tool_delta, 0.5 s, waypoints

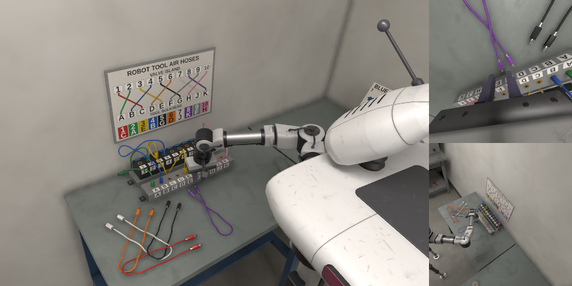R -7 939 1025, -6 98 18, -93 1 -37, 24. Base. Camera 1025, 3 60 80, 100 -6 0

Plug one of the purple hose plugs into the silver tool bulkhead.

R491502573496442494500 B500500500
